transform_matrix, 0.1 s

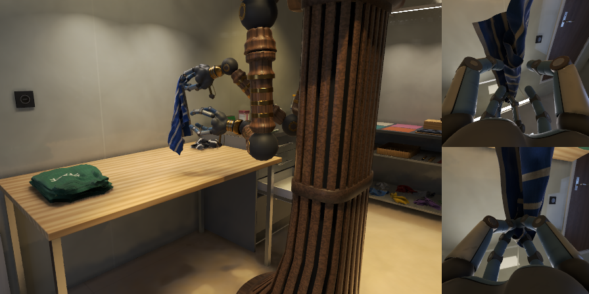R 702 54 1279, 92 24 -30, 3 73 68, 0, tips 0 -8 175, 11 -1 176, 0 11 176, -11 -1 176. L 605 63 1101, 92 37 11, -19 68 -71, 74, tips 0 46 179, 47 0 179, 0 -47 179, -47 0 179. Base. Camera -596 1129 1319, 68 -70 -22, -72 -69 0
right matrix: -0.385 0.031 0.923 0.702 0.634 0.735 0.240 0.054 -0.671 0.677 -0.302 1.279; gripper: 0.000; thumb: 0.000 -0.008 0.175; index: 0.011 -0.001 0.176; middle: 0.000 0.011 0.176; ring: -0.011 -0.001 0.176
left matrix: 0.332 -0.191 0.924 0.605 -0.632 0.682 0.369 0.063 -0.700 -0.706 0.106 1.101; gripper: 0.074; thumb: 0.000 0.046 0.179; index: 0.047 0.000 0.179; middle: 0.000 -0.047 0.179; ring: -0.047 0.000 0.179
base: 0.000 0.000 0.000

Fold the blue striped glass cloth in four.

right matrix: -0.368 0.051 0.928 0.702 0.644 0.734 0.215 0.056 -0.670 0.677 -0.303 1.279; thumb: 0.000 0.015 0.157; index: -0.026 0.000 0.145; middle: 0.000 -0.027 0.144; ring: 0.027 0.000 0.144
left matrix: 0.319 -0.205 0.925 0.604 -0.636 0.678 0.369 0.059 -0.703 -0.706 0.086 1.096
